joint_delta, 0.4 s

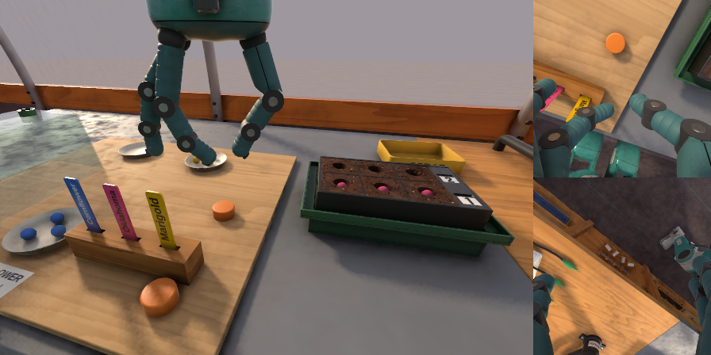R joints -49 68 86 126 -76 109 53, 166 -522 224, 0 0 -100, -71 70 0, 126, tips 0 -75 146, 12 74 147, -12 74 147. L joints 104 65 -80 125 -85 81 17, 386 136 128, 0 0 -100, 41 -91 0, 41, tips 0 16 145, 12 -69 147, -12 -15 147. Torso joints 442. Base. Head 18 29. Camera 191 29 209, 83 27 -48, 31 -95 0

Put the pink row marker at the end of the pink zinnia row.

R499501498501498499500500t500500500i500500500m500500500 L483650511622520492607499t500500500i500501500m500500500 B500500500 E499500
